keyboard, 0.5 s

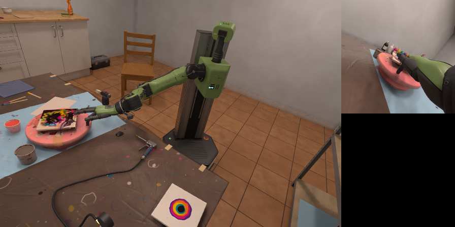R -286 610 721, -44 89 -13, -88 -45 -14, 0, tips 55 103 76, 22 83 125, 4 153 102, -18 145 97. Camera 1431, 8 56 83, 99 -14 0

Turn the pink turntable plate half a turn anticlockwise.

> a3 f5
